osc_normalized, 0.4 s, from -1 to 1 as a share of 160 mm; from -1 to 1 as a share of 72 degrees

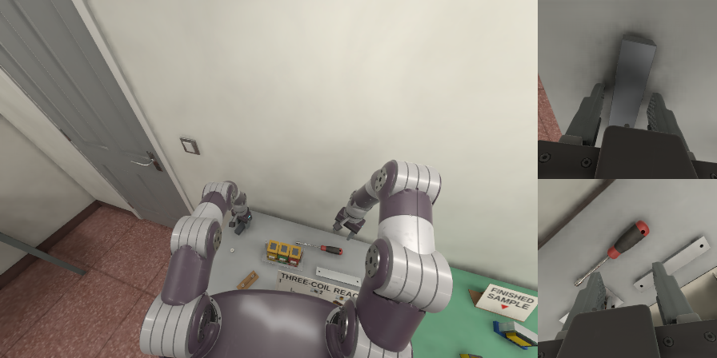R 427 -291 186, 0 0 -100, -65 -76 0, 55. L 531 179 24, 0 0 -100, -47 -88 0, 50. Base. Camera 25 5 905, 70 5 -71, 6 -100 0

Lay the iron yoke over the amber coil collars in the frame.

[-0.003, 0.000, 0.001, 0.000, 0.000, 0.000, -0.18, -0.001, -0.001, -0.013, 0.000, 0.000, 0.000, -0.07, 0.000, 0.000, 0.000]
